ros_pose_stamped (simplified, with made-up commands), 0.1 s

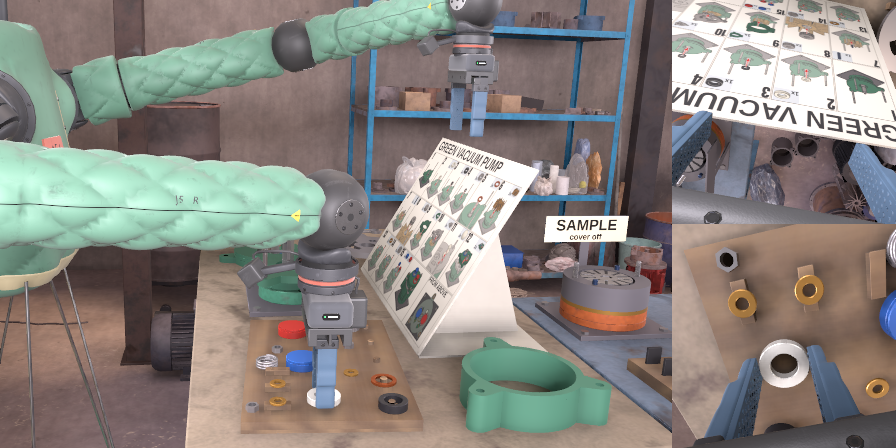R 589 -591 30, 0 0 -100, 0 100 0, 38. L 872 -146 298, 0 0 -100, 0 100 0, 110. Camera 508 -1324 389, 12 97 -22, 99 -11 3
right_pose: {position: {x: 0.5887, y: -0.5906, z: 0.0305}, orientation: {x: 0.000, y: -1.000, z: 0.000, w: 0.000}}
right_gripper: {position: 0.0377}
left_pose: {position: {x: 0.8723, y: -0.1465, z: 0.2977}, orientation: {x: 0.000, y: -1.000, z: -0.001, w: 0.001}}
left_gripper: {position: 0.1100}

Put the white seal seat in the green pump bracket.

right_pose: {position: {x: 0.5882, y: -0.5907, z: 0.0454}, orientation: {x: 0.000, y: -1.000, z: 0.001, w: 0.000}}
right_gripper: {position: 0.0321}
left_pose: {position: {x: 0.8721, y: -0.1464, z: 0.2978}, orientation: {x: 0.000, y: -1.000, z: -0.001, w: 0.000}}
